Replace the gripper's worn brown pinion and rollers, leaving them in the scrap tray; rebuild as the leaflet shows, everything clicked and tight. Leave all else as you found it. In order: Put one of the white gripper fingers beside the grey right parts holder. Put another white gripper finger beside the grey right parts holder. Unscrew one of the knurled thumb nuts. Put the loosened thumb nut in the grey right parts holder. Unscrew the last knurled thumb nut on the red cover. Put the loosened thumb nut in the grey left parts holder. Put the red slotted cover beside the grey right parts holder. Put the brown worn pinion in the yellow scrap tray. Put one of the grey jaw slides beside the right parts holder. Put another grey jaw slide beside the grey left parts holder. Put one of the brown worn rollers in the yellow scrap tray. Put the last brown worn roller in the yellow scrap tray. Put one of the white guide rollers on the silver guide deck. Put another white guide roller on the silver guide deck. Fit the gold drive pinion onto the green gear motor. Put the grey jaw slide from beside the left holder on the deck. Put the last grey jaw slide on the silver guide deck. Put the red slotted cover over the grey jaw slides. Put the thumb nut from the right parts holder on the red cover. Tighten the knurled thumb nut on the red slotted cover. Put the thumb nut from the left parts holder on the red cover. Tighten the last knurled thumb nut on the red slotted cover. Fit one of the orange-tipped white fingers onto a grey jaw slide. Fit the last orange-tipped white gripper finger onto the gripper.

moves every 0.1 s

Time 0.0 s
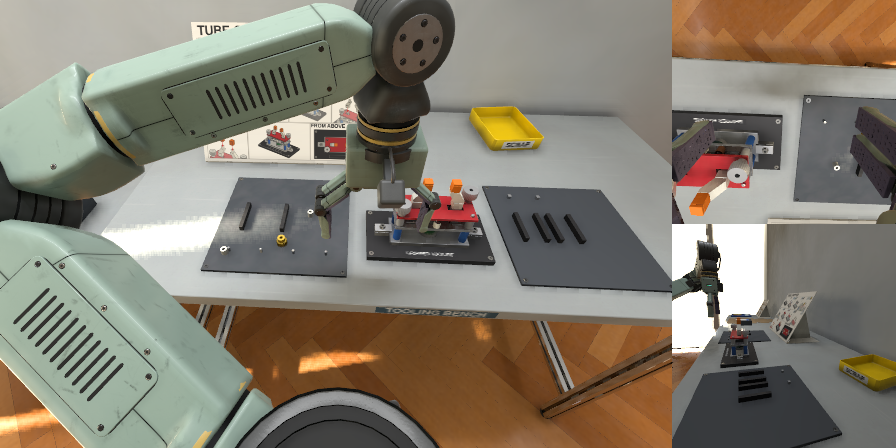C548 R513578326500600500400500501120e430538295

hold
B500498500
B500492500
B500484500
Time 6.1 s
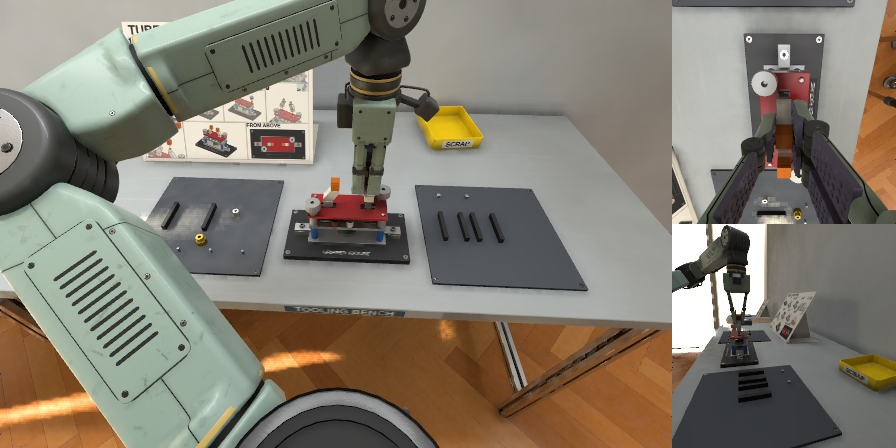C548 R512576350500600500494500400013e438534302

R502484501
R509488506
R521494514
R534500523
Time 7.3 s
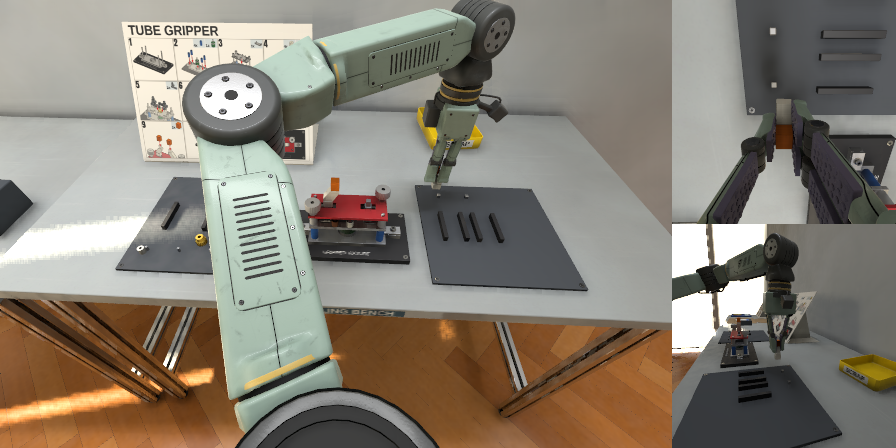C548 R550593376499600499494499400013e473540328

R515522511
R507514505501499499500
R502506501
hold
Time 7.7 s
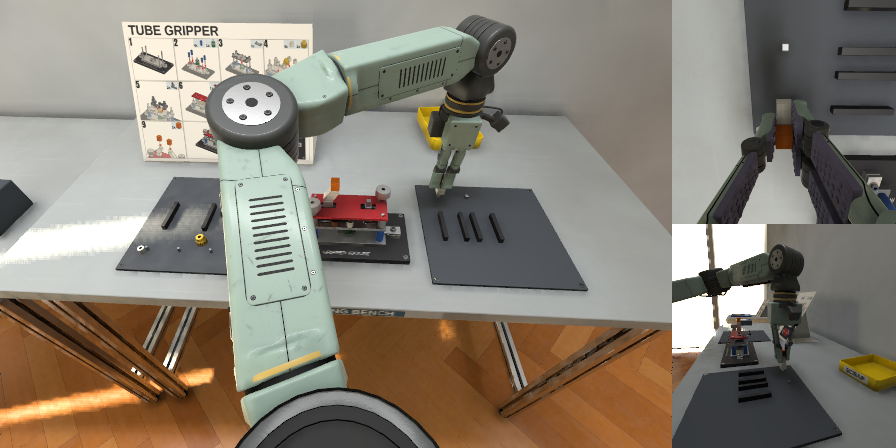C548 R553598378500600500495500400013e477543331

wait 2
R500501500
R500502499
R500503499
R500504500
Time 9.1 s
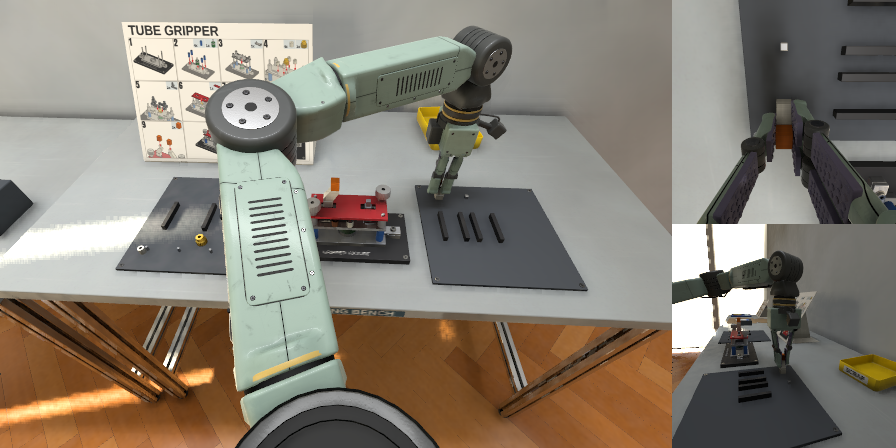C548 R553601378500600500494500400013e476545331

hold
hold
hold
hold
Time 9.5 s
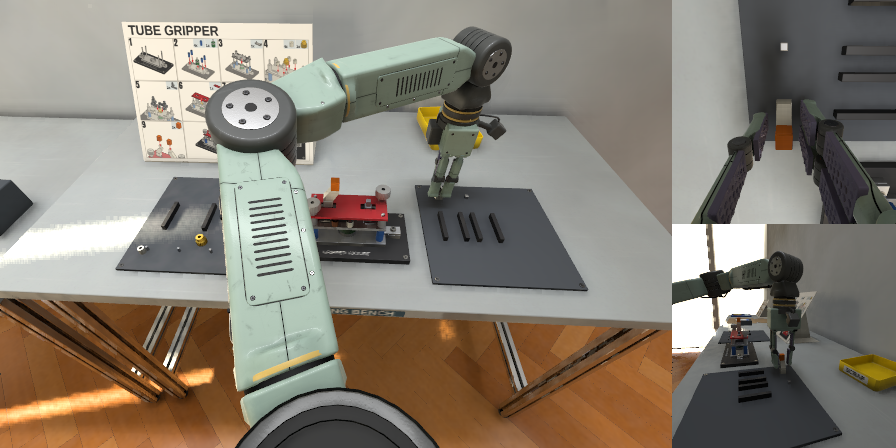C548 R553601378500600500494500400030e476545331

hold
R500498500
R500492500
R499483500
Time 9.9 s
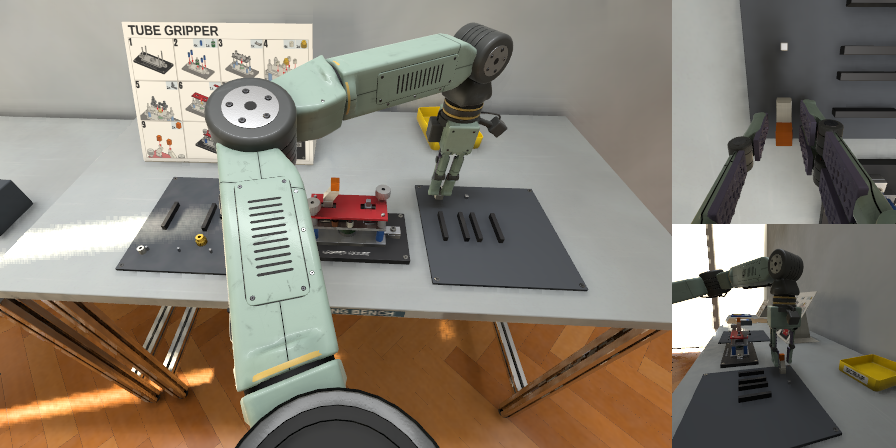C548 R553599378500600500494500400030e476544331

R498473499
R494467496
R478469489
R462473481
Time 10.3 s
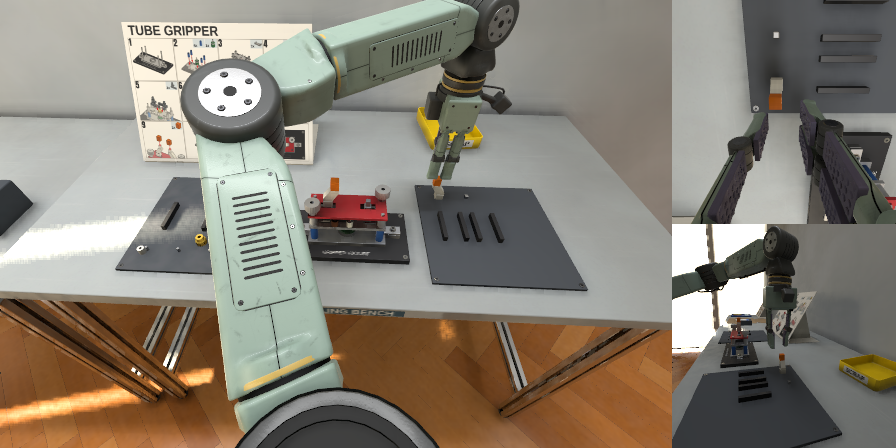C548 R549588376500600500494500400030e473539328

R451476477
R449477475
R447477474
R448478475
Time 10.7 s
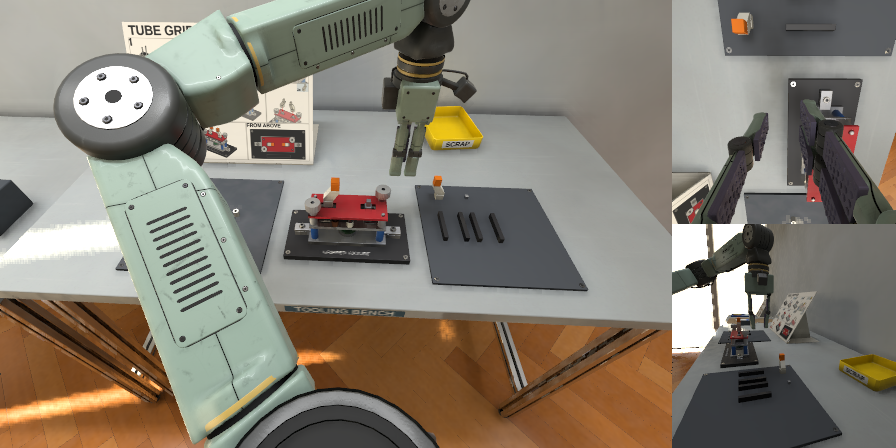C548 R526576365501600501494501400030e455534316

R447478474
R448479474499499501500
R450483475
R456489478
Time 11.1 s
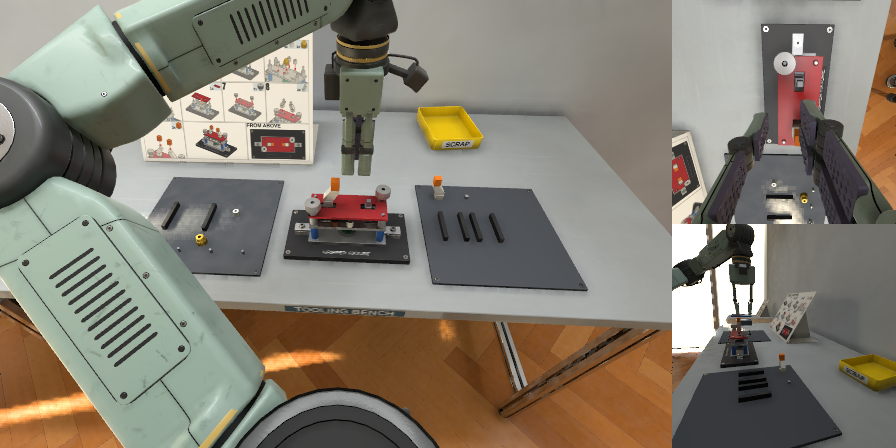C548 R508569356500600501495501400030e439532301

R468499485
R482506492
R493507497
hold
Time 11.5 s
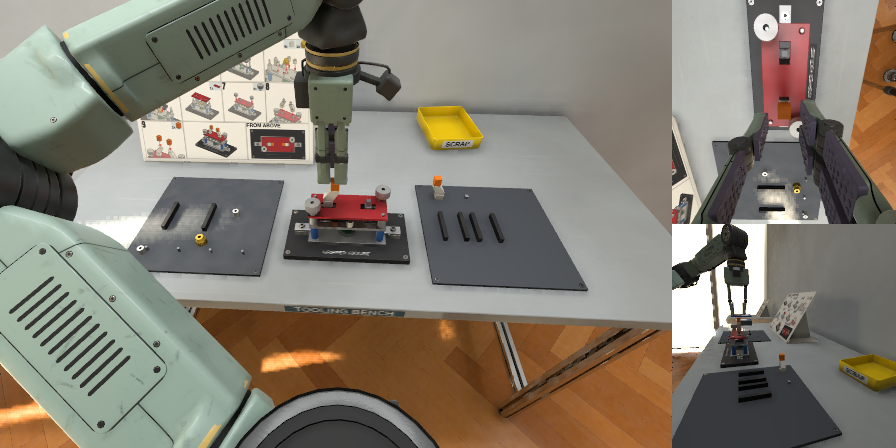C548 R498570351500600500495500400030e432534295

hold
hold
R500506500
R500512500
R500519500e496506499
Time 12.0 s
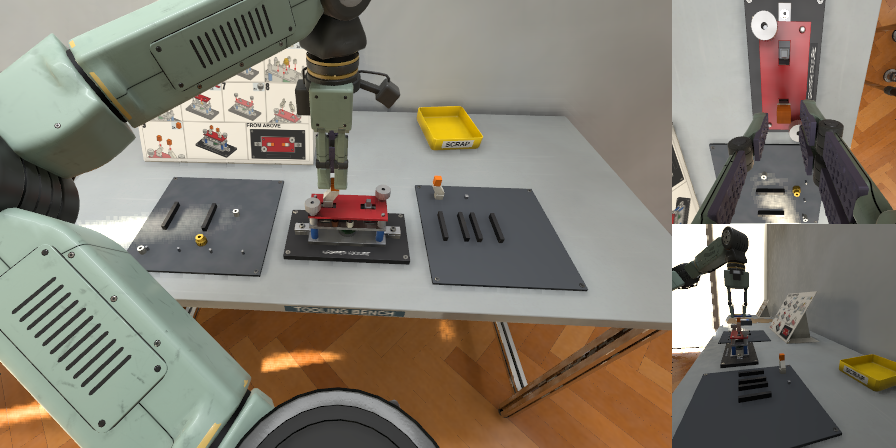C548 R498572351500600500495500400030e432535295

R500521500e496506499
R500518500
R500513500
R500507499
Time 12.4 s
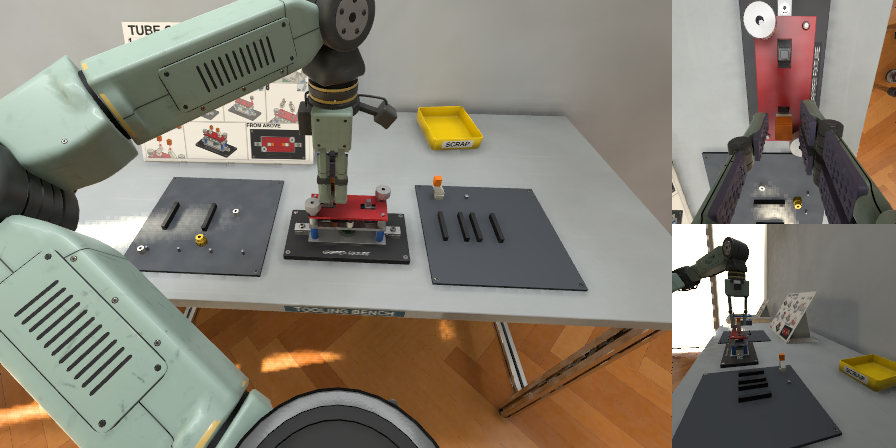C548 R498580351500600500495500400030e430537295

hold
R500500500
hold
R500500500500501500470
hold
R500500500500500500500
